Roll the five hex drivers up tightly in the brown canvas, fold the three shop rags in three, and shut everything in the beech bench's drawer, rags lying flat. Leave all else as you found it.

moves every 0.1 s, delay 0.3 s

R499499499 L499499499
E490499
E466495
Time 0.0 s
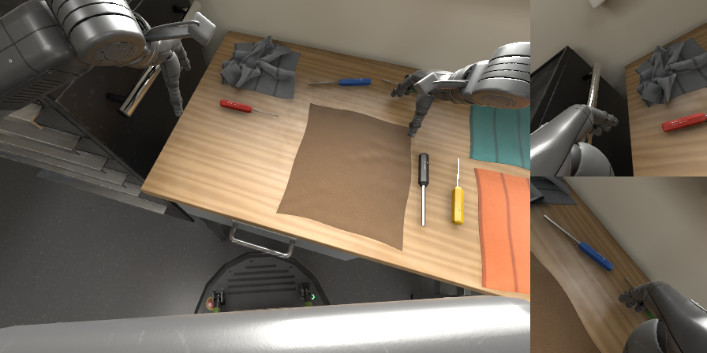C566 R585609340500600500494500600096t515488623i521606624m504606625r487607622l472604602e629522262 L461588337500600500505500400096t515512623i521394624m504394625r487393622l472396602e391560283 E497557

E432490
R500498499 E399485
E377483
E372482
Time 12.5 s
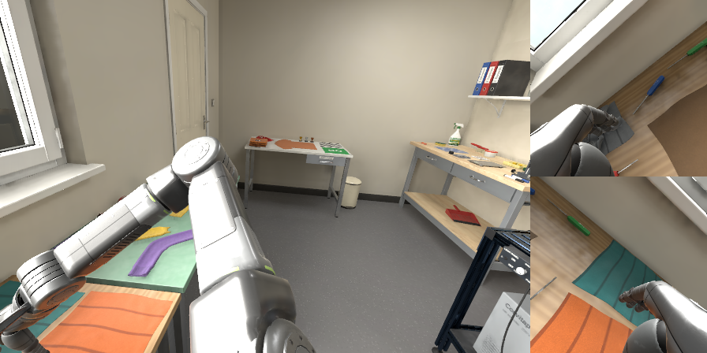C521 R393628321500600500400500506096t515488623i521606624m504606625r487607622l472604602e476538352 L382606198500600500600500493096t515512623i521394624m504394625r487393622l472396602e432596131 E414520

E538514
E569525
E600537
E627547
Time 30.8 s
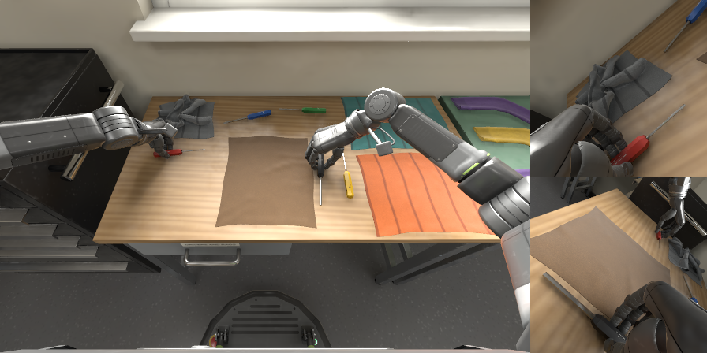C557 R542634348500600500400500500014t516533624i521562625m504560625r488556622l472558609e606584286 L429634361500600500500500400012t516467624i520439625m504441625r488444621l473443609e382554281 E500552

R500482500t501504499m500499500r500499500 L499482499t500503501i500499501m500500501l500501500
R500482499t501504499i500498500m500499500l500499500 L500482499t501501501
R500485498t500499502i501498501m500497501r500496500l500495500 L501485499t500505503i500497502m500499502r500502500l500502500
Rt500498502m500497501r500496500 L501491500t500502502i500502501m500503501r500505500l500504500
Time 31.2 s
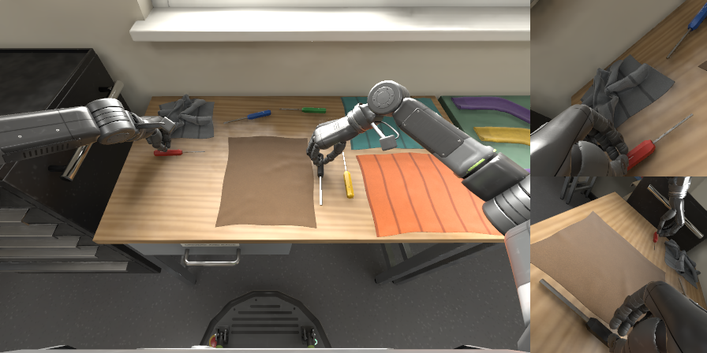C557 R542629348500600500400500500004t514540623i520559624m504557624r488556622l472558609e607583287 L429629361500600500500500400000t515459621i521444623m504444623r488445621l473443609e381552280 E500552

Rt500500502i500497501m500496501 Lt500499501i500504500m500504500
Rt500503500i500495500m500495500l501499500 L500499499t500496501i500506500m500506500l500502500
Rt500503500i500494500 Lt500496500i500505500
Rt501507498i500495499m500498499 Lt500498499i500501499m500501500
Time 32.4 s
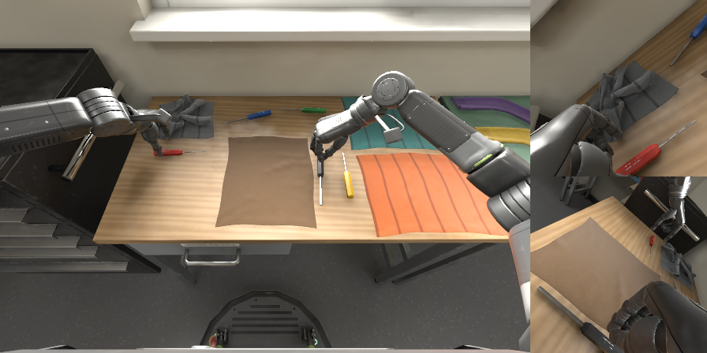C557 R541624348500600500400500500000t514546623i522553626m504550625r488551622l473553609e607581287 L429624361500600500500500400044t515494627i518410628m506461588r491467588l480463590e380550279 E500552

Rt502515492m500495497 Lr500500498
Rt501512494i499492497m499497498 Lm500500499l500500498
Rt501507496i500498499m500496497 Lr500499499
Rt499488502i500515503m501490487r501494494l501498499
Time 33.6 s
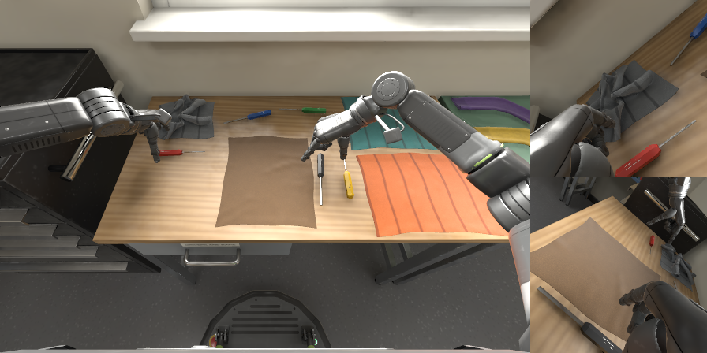C557 R541624348500600500400500500069t514490624i517605624m506542577r490539569l479538562e607581287 L429625361500600500500500400072t515513623i515394624m506456574r491460566l479461560e380550279 E500552

Rt500515501i499489502 L501499500t500489501i500511501
R500499498500501500500t500513496i499486499 Lt500487501i500512501
R500499497t501512489i500488494 L502499499t500490498i500511494
R500500497500502500500t501512484i500489488 L502499499500499500500t500491492i500512487
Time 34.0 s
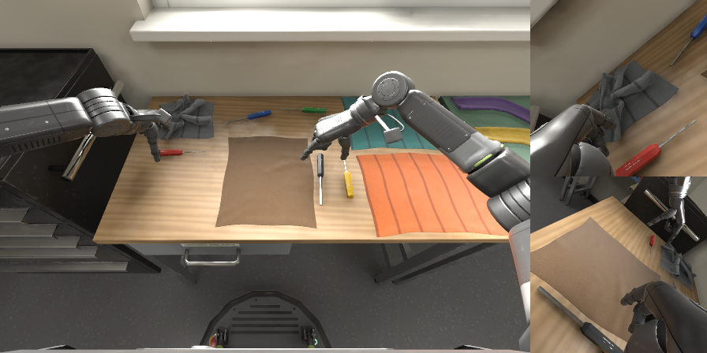C557 R541624348500600500400500500058t515499624i515598625m506544575r490540566l479539560e607581287 L429625361500600500500500400061t515506625i515402626m506456574r491460566l479461560e380550279 E500552

R500500497t501509487i501489484 L502500499t500489485i501512483
R500500497500502500500t501511493i501490489 L502500499500499500500t501490485i501510489
R500500497500502500500t501510498i502490495 L502500499t501490490i501510495
R500500496500502500500t500501499i500500498 L502499500t501490496i500505499
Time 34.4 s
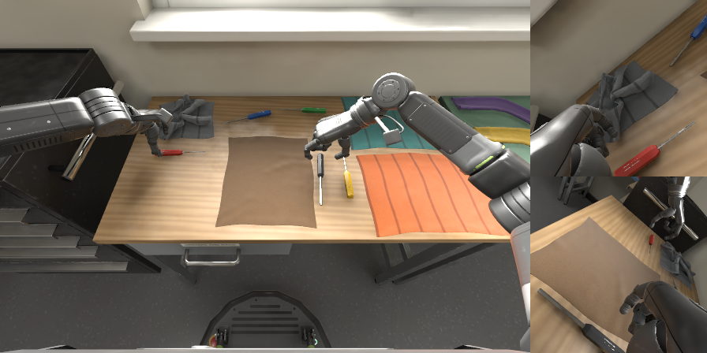C557 R541625347500600500400500502032t516515609i515580613m506544575r490540566l479539560e608581286 L429625361500600500501500400037t516490617i516420613m506456574r491460566l479461560e381550280 E500552

R500500496500502500500t500503498i501497498m500500498r500500498l500500499 L502499500500499500500t500496498i500501499m500500499l500500499
R500500496501502500500t500499499i500496500m500499500r499500500l501500500 L502499499t500501499i500501500m500500499
R500500497501502500500t500502500i500496501r500500501 L502500499t500499499i500503500m501500500
R500500497500502500500i500500501m500500501r500500501l500500501 L502500499501499500500t500497500m500500501
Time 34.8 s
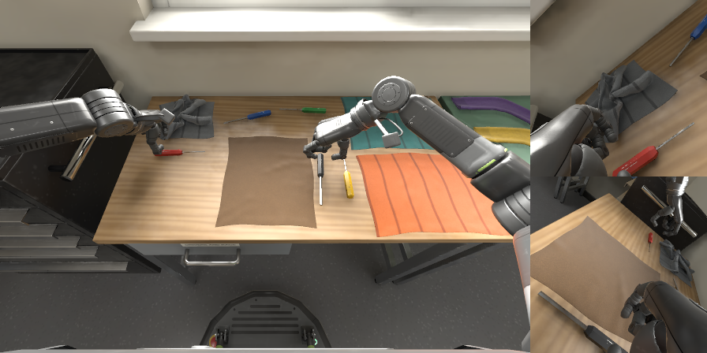C557 R541625346500600500400500505023t517521607i517574607m506544574r490540566l479539560e609581286 L430625361500600500501500400022t517479607i517428608m506456574r491460566l479461560e381550280 E500552

R500500497500502500500t500504500i500497499m500500499r500500499l500500499 Ll500500501
R500500496500502500500t500499500i500499500m500501500r500499500l500499500 L502499500500499500500t500499500i500502500
R500500496500502500500t500501500i500498500r500499500l500499500 L502499500t501496499i501505498m500500498r499500498l500500499
R500500497500502500500t501505499i501495499m500500498r500500498l500500498 L502500499t501498500i500499500m500500499r499500500l501500500
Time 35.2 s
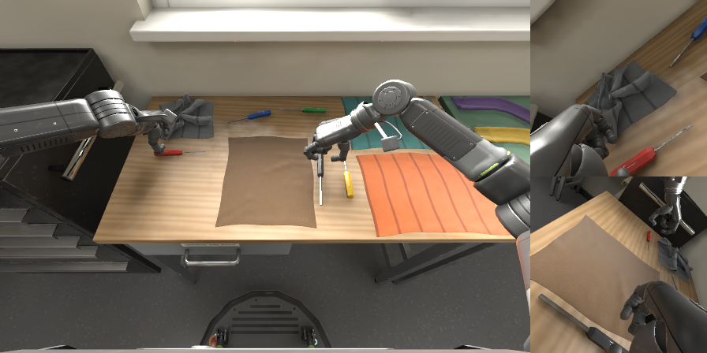C557 R541625345500600500400500508019t516523606i517570608m506543574r490540566l479539560e610582284 L431626361500600500503500400019t516478606i517431608m506457574r491460566l479461559e381550280 E500552

R500500497t500499500i500499500m500499500r500501500l500501500 L501501499500499500500t500499500i499498500m500500501r500500501
R500501497500501500500t501499500i500502500m500500501 L502501499i500498501m500500501l500500501
R500502498t500498501 L501502500
R500503499 L501503499
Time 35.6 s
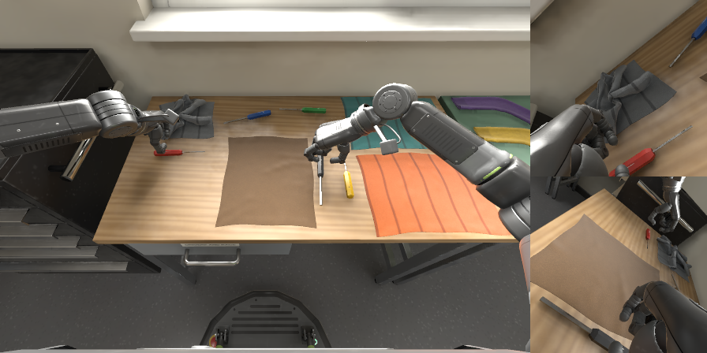C557 R541626344500600500401500511013t517527606i518566607m506543573r490540565l478539558e611582283 L431626361500600500504500400016t517475606i517431607m506457574r490460566l479461560e382551281 E500552

R500504499 L500503499
R500504499 L500503499
R500504499 L500504499
R500503499 L501503499
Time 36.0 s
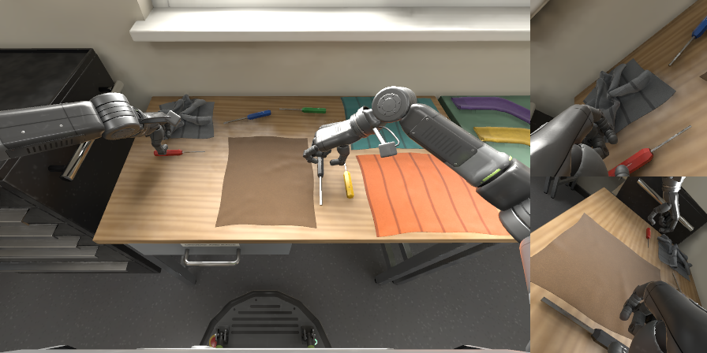C557 R541628344500600500401500511017t517525607i517569607m506544575r490541566l478540560e611583283 L431628361500600500504500400016t517475606i517431608m506457574r490460566l479461560e382552281 E500552

R501503499 L501502499
L500501499
R500501499 L500501499
hold
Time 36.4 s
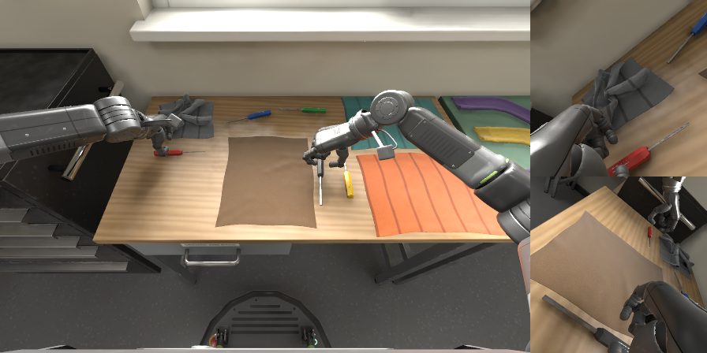C557 R541629344500600500401500511017t517525607i517569607m506544575r490541566l478540560e611583282 L432629361500600500504500400016t517475606i517431608m506457574r490460566l479461560e383552282 E500552

hold
hold
R501500500 L500500499
R501502500 L500502499
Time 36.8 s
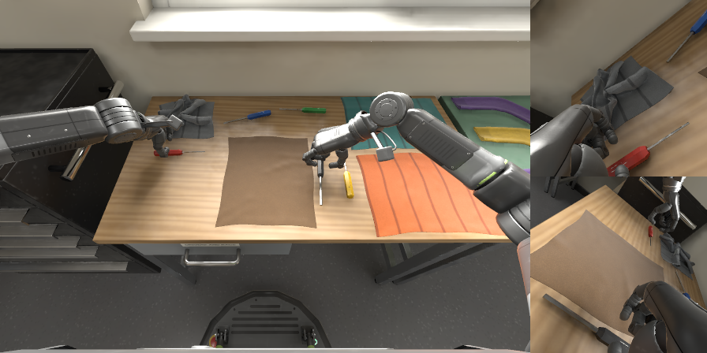C557 R541630344500600500401500511017t517525607i517569607m506544575r490541566l478540560e611584282 L431630361500600500504500400016t517475606i517431608m506457574r490460566l479461560e383553282 E500552

R500505499 L500505499
R500508499 L500508499
R500510499 L500510499
R500511499 L500511499
R500511499 L500511499
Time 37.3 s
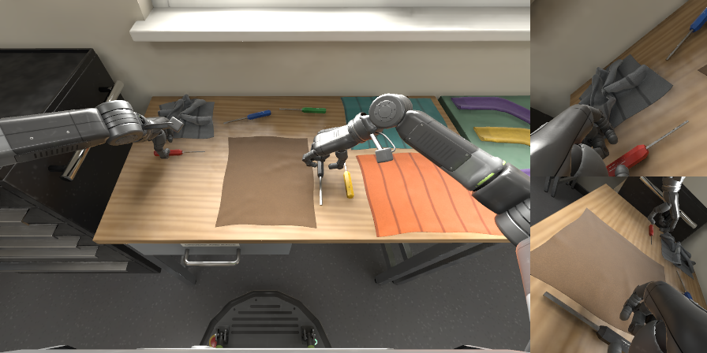C557 R541632344500600500401500511017t517525607i517569607m506544575r490541566l478540560e610585282 L431632361500600500505500400016t517475606i517431608m506457574r490460566l479461560e383554282 E500552

R500509499 L500509499
R501506499 L500505500
R501503499 L500503499
hold
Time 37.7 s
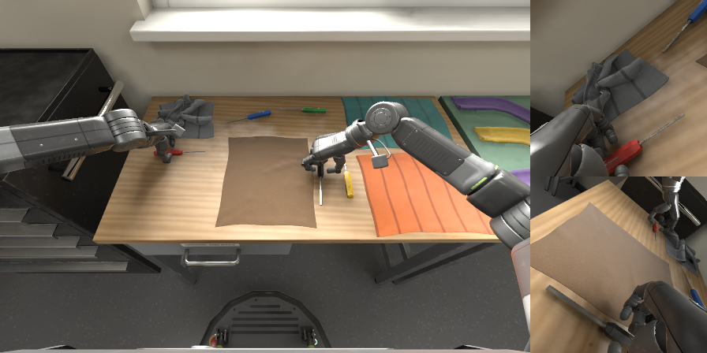C557 R541637344500600500401500511017t517525607i517569607m506544575r490541566l478540560e610586282 L431637361500600500504500400016t517475606i517431608m506457574r490460566l479461560e383556283 E500552

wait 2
R500500499
L500500500
R500501500
L501501499
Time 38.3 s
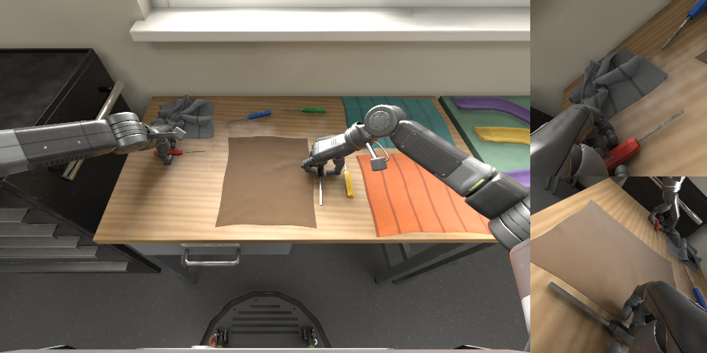C557 R541638344500600500401500511017t517525607i517569607m506544575r490541566l478540560e609587281 L431638361500600500504500400016t517475606i517431608m506457574r490460566l479461560e384557283 E500552

R500501499
L500500499
R501500499 L500500499
R501500499 L500501499
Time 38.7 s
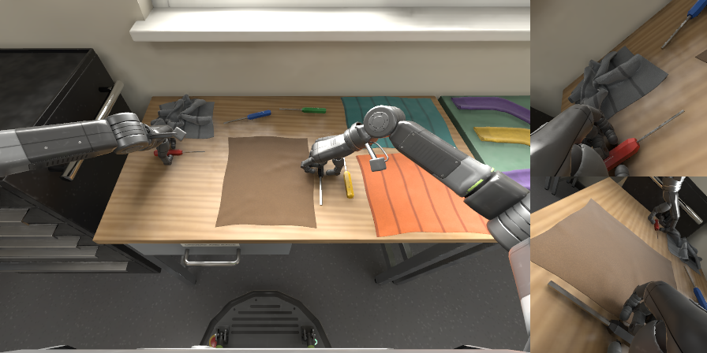C557 R541639344500600500401500511017t517525607i517569607m506544575r490541566l478540560e609587281 L431639361500600500504500400016t517475606i517431608m506457574r490460566l479461560e384557283 E500552

hold
R500500499
Ri500500501
hold
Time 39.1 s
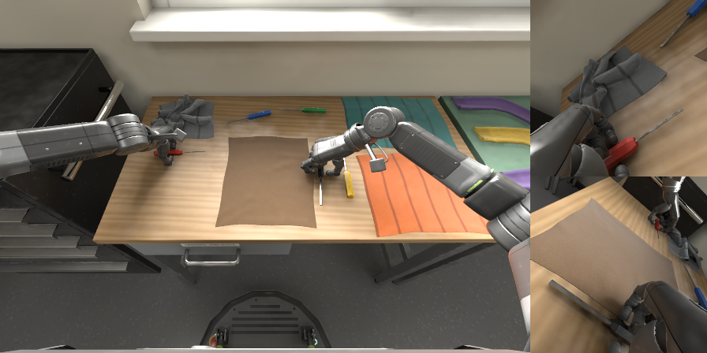C557 R541639344500600500401500511017t517525607i517569607m506544574r490541566l478540560e609587281 L431640361500600500504500400016t517475606i517431608m506457574r490460566l479461560e384558283 E500552

hold
Rt500505500i500495501 Lt501495500i500505500
Ri500495500
Ri500495500 Li500505500
Ri501495500 Lt500498500i501505500
Rt500501499 Li501505500
Rt500502499i500495500 Lt500502500i500501500
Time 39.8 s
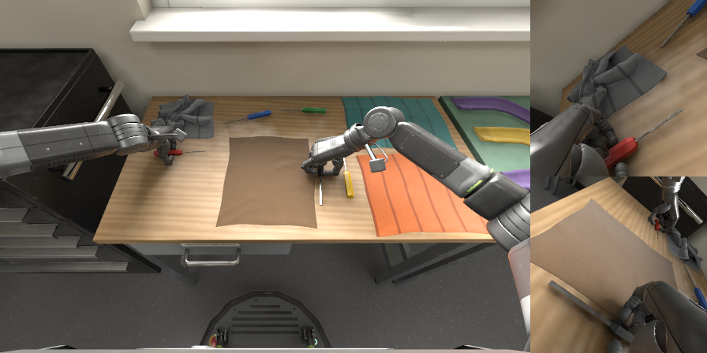C557 R541639344500600500401500511011t517529607i518565608m506544574r490541566l478540560e609587281 L431640361500600500504500400010t518471606i518436608m506457574r490460566l479461560e384558283 E500552

Rt501501499i500498499 Lt500499499i500502499m500500499r500500499l500500499
Rt501505498i501495498m500500498r500500498l501500498 Lt500495498i500504497m500500497r500500497l501500497
Rt501508497i501492497m500500497r500500497 L500500499t501493497i501506496m500500497
Rm500500497r500500497l501500497 Li501506497m500500497r500500497l501499497
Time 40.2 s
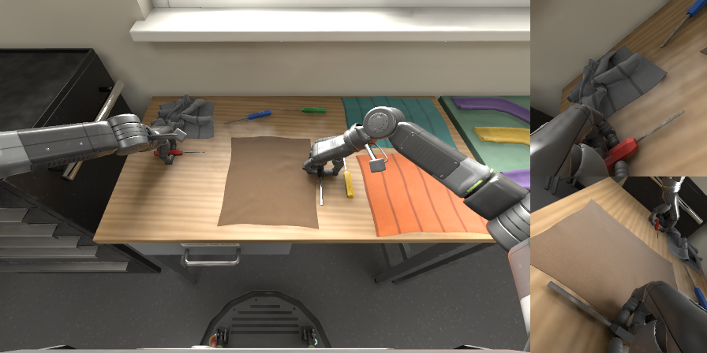C557 R541639344500600500401500511008t517529606i518561608m506544574r490541566l478540560e609587281 L431640361500600500504500400008t518471606i518439608m506457574r490460566l479461560e384558283 E500552

Rm500500497r500500497 L500500500t501493498i501507498m500500497r500500497l501500497
Rt500508497i501492497m500500497r500500497l500500498 L501500500m500500497r500500497l500500498
Rm500500497r500500497l500500498 L501501499m500500497r500500497l500500498
R500501500t501508496m500500497r500500497l500500498 Lt500494497m500500497r500500497l500500498
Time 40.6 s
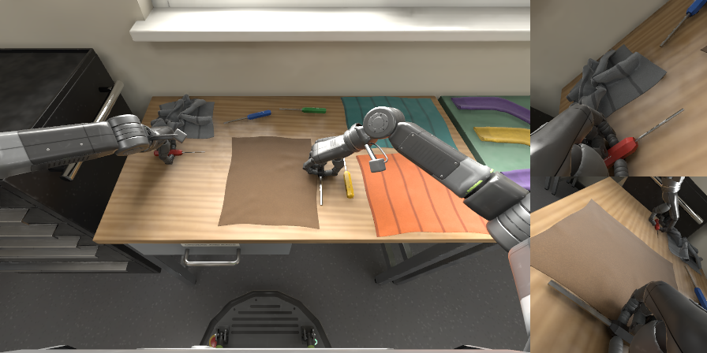C557 R541640344500600500401500511006t518531606i518560607m506544571r490540563l479540557e609587281 L431640361500600500504500400005t518468605i518440606m506457570r490460562l479461556e384558283 E500552

Lm500500497l500499498
Rm500500497r500501497l500501498 L500501499
Lm500499498r499499498l500499498
Rm500500497l500501498
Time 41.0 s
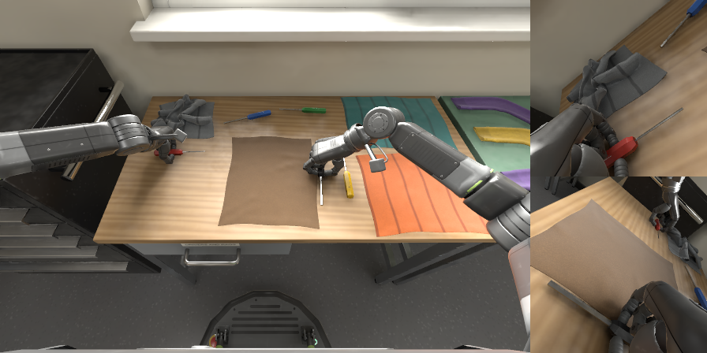C556 R541640344500600500401500511005t518532607i518560607m506544567r490540559l479540554e609588282 L431640362500600500505500400005t518468606i518440607m506456566r491460559l479461554e384558284 E500552

Rm500501498r499501499
R501499499 L500500499m500499499r500498499l500499499
R501498499 L500498499
R500495500r500502499l500501499 L500495499
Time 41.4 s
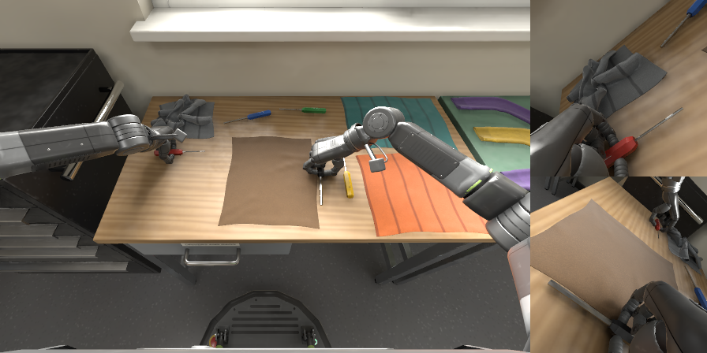C556 R541640344500600500401500511005t518532606i518560607m506544564r490541557l478541552e609588282 L431640362500600500504500400005t518468606i518440607m506455564r490459557l478459551e384558284 E500552

R500492500 L501492499
R500489499 L501490499
R500489498 L500489499
R500490499 L500489499
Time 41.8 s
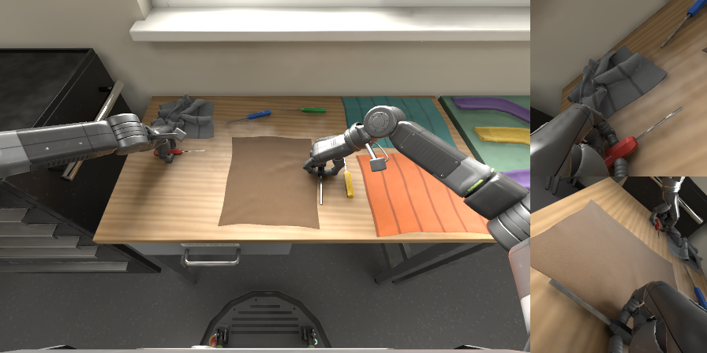C557 R541638344500600500401500511006t518532607i518560607m506545563r490543556l478542551e609587281 L431639361500600500504500400005t518468606i518440607m506455563r490457556l478458551e384557283 E500552

R500490499 L500490499
R500491499 L500491499
R500492499 L500492499
R500495499
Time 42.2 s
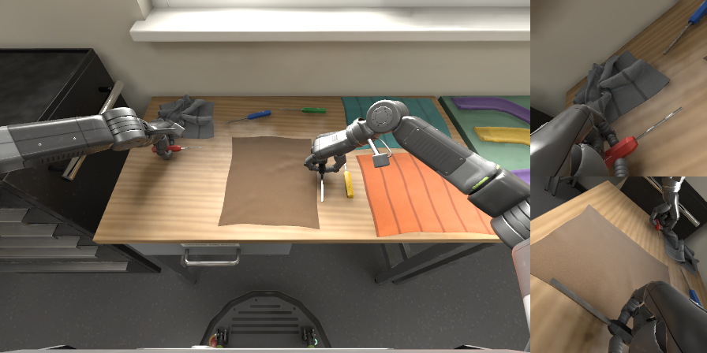C557 R541635344500600500401500511006t518532607i518560607m506545563r490543556l478542551e610586282 L431635361500600500504500400005t518468606i518440607m506455563r490457556l478458551e383556282 E500552

L501497500
hold
hold
L500499499
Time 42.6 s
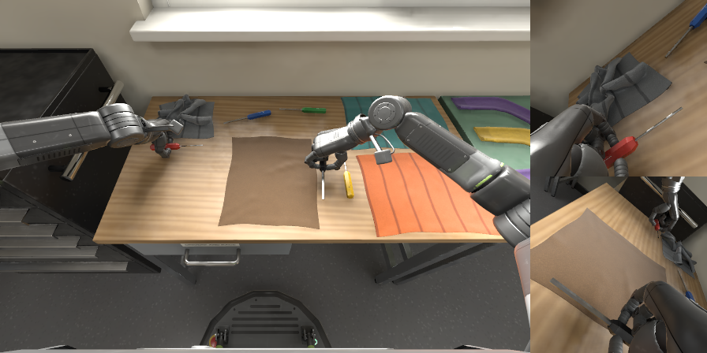C557 R541632344500600500401500511006t518532607i518560607m506545563r490543556l478542551e610585282 L431633361500600500504500400005t518468606i518440607m506455563r490457556l478458551e383555282 E500552

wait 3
R499499500
hold
R500499499
hold
R501499499500501501500
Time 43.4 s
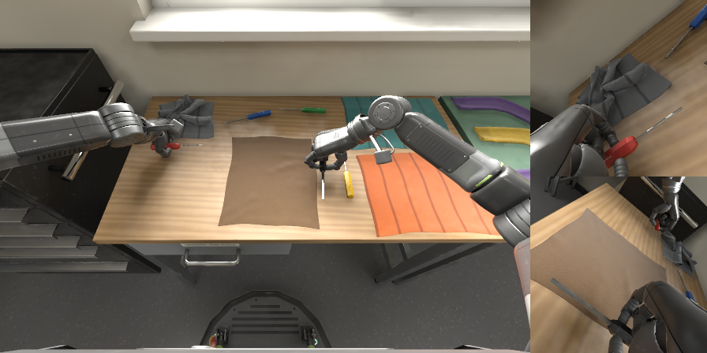C557 R541632344500600500401500511006t518532607i518560607m506545563r490543556l478542551e610585282 L431633361500600500504500400005t518468606i518440607m506455563r490457556l478458551e383555282 E500552

R499498498500502501500
R498496497500504500500
R496494496500507500500
R494493495500511500500
R492494494500514500500
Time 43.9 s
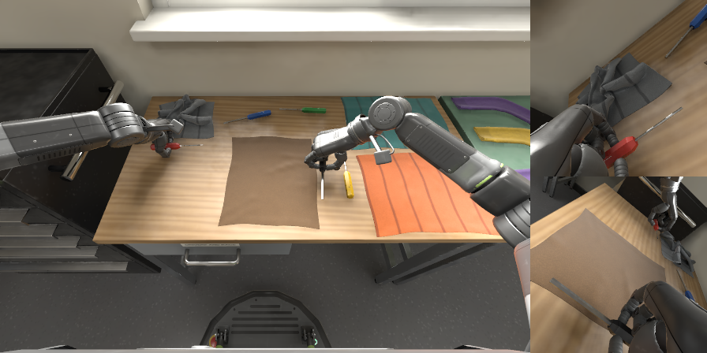C557 R540632343500600500401500513006t518532607i518560607m506545563r490543556l478542551e611585281 L431633361500600500504500400005t518468606i518440607m506455563r490457556l478458551e383555282 E500552

R491494494501515500500
R490496495501516501500
R490498495500517501500
R490500495500517500500
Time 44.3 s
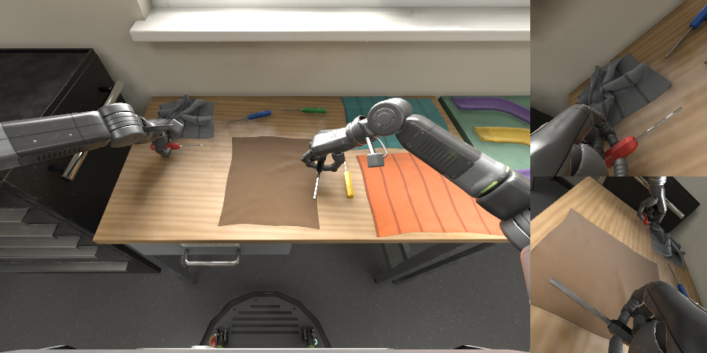C557 R537630342500600500405500530006t518532607i518560607m506545563r490543556l478542551e613585279 L431633361500600500504500400005t518468606i518440607m506455563r490457556l478458551e383555282 E500552

R489500496500516499500
R489500496500516500500
R489500496500517500500
R489500496500516500500
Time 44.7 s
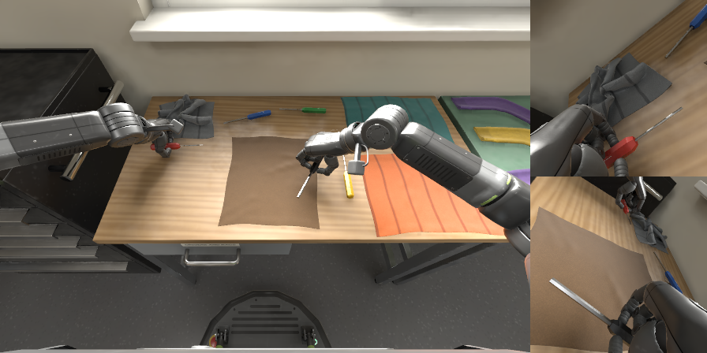C557 R533630340500600500414499552006t518532607i518560607m506545563r490543556l478542551e613586278 L431633361500600500504500400005t518468606i518440607m506455563r490457556l478458551e383555282 E500552

R489500496500516500500e492506503
R490500496500517500500
R489500496500517500500
R489500495500516500500
